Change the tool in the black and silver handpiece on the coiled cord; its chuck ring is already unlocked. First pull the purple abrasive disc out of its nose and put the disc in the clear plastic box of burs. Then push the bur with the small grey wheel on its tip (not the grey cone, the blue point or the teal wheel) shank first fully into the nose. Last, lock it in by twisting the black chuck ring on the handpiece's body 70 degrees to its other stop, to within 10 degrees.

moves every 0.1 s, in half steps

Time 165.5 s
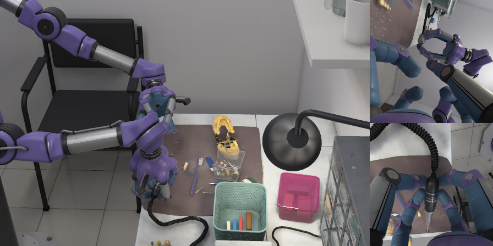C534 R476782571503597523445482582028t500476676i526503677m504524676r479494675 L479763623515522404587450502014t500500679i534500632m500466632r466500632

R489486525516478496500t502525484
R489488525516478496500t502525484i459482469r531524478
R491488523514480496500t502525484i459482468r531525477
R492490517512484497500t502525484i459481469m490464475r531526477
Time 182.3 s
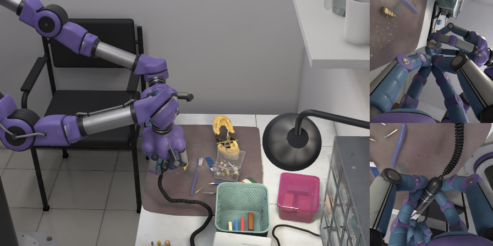C534 R483774592499596527408488538020t500479675i522512676m500519674r486482671 L480764624514530406584446495005t500512680i512500679m500488680r488500680

R503510473
R498512468t499522486i467480477m506469477
R496512464498500500500
R498514462494502501500t499522486i467478476m507468476r527524480
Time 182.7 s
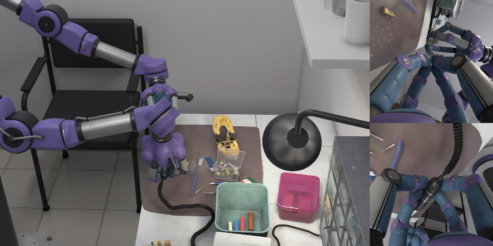C534 R482777585499596527409488539020t500479675i522512676m500519674r486482671 L480764624514530406584446495005t500512680i512500679m500488680r488500680

R497516460490506499500t499522486
R497518458484510500500t499522486i466478476r527525480
R499520454480512502500t498522485
R499522454478514503500t498522485i465478475m506468476
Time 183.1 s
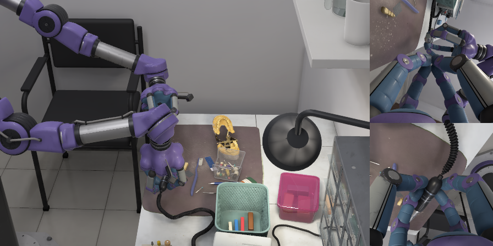C534 R482781575499599517412491546020t500479675i523511676m502519674r485483671 L480764624514530406584446495005t500512680i512500679m500488680r488500680

R499520454478516503500t498522486
R499520454478516503500t498522486r528525479
R501520456478514501500t498522486
R500520462480512500500t498522486i463480474
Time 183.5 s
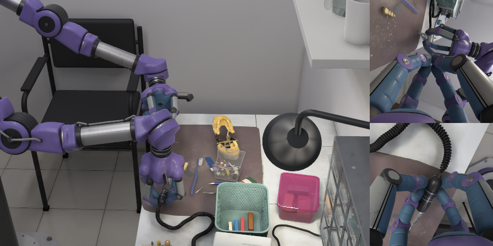C534 R482786565498600502418497557020t500479675i525509677m505519674r486485671 L480764624514530406584446495005t500512680i512500679m500488680r488500680

R499518472486508502500t498521486i462481473
R500516484492504501500t498521486m501468476r527522479
R501514492t498521486m500468476r527521479
R500512496498500498500t498521486i460483472m499468476
